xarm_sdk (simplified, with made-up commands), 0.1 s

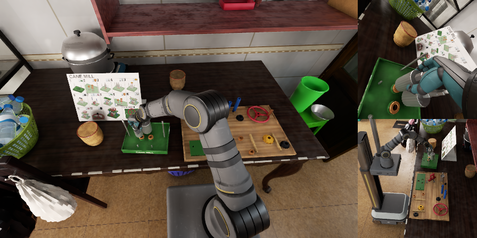R 488 338 883, 1 0 -100, 60 80 0, 35, tips 13 16 105, 18 63 105, 3 63 106. Base. Camera 15 155 1543, 61 -4 -79, -7 -100 0
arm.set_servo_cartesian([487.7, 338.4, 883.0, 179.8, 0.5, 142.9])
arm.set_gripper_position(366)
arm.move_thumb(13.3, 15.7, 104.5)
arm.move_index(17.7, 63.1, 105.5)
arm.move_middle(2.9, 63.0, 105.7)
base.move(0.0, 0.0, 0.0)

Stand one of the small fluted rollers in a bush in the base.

arm.set_servo_cartesian([489.5, 332.2, 884.2, 179.5, 1.4, 142.4])
arm.set_gripper_position(211)
arm.move_thumb(15.0, 42.7, 96.6)
arm.move_index(17.6, 44.8, 100.3)
arm.move_middle(3.6, 53.4, 103.0)
base.move(0.1, 0.1, 0.0)
